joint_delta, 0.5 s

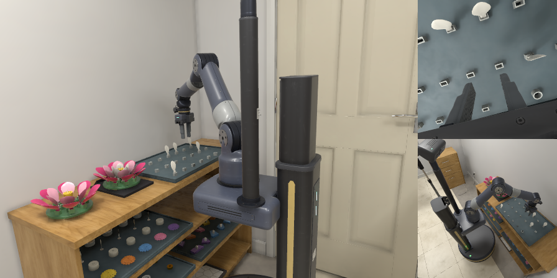R joints 33 48 61 0 72 -31, 525 -307 134, -1 1 -100, -4 -100 -1, 40. Torso joints 478. Base. Camera -411 939 468, 52 -82 -22, -85 -53 -4

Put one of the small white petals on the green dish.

R576605336498558419500
